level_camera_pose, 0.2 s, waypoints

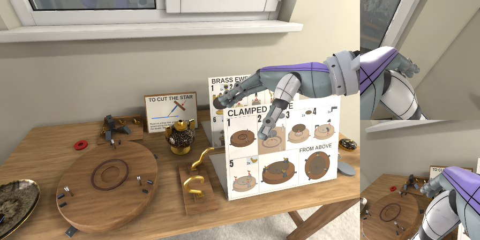R 117 179 251, -67 70 -25, -35 0 94, 96, tips 15 -12 123, 21 106 124, 4 106 125, -13 107 122. L -524 19 99, -9 41 91, 100 1 9, 96, tips 15 12 123, 21 -106 124, 4 -106 125, -13 -107 122. Base. Head -15 38. Camera 537, 0 61 79, 100 0 0
R529545313433570475465500594096t500500500i500500500m500500500r500500500 L369505275491541591600501509096t500500500i500500500m500500500r500500500 B500500500 E500500

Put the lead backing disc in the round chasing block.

R531546309436570468464508593096
